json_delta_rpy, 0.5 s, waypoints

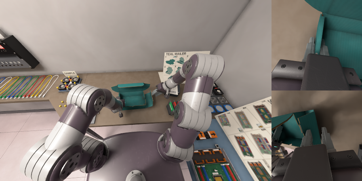R 435 -200 938, 16 46 -87, -2 -88 -47, 28. L 434 96 875, 65 4 -76, 1 -100 -4, 14. Base. Head -5 52. Camera 15 -7 1541, 61 -5 -79, -9 -100 0

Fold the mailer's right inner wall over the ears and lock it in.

{"right": {"position": {"x": 4.0, "y": 39.9, "z": 0.5}, "rotation": {"roll": 1.2, "pitch": -1.0, "yaw": -1.0}, "grip": 0.68}, "left": {"position": {"x": 0.6, "y": 0.5, "z": -3.5}, "rotation": {"roll": 1.0, "pitch": -1.4, "yaw": -0.2}, "grip": 0.11}, "base": {"forward": 0.1, "left": -0.1, "turn_left": 0.0}}
